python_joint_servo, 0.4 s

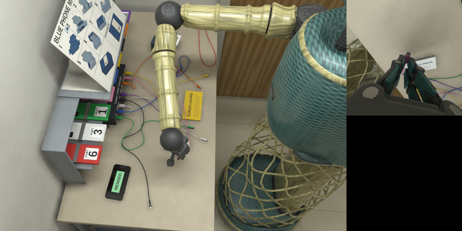R joints 88 10 69 107 -86 -83 43, 516 113 98, -18 -24 -95, 79 -61 0, 11. Torso joints 820. Base. Camera 527 730 1396, 2 -52 -85, -100 -5 0
arm.servo_j([1.537, 0.181, 1.202, 1.866, -1.500, -1.446, 0.752])
arm.gripper.move(0.011)
torso.move(0.820)
base.move(0.000, 0.000, 0.000)

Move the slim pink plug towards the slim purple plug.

arm.servo_j([1.535, 0.342, 1.204, 1.916, -1.467, -1.397, 0.965])
arm.gripper.move(0.000)
